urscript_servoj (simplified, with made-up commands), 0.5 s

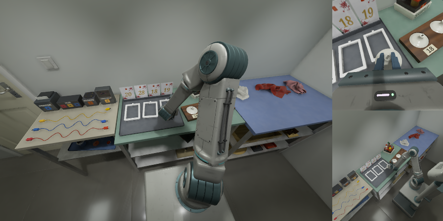R joints 22 29 38 138 55 -48 146, 541 4 119, 70 -29 -66, -38 -92 0, 19. Torso joints 555. Base. Camera 1 136 715, 66 -12 -74, -17 -98 0
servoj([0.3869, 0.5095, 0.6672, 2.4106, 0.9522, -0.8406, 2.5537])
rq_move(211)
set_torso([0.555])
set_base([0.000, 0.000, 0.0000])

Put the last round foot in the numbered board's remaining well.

servoj([0.6376, 0.4962, 0.5449, 2.3228, 0.7922, -0.6619, 2.5317])
rq_move(255)
set_base([0.000, 0.000, -0.0001])
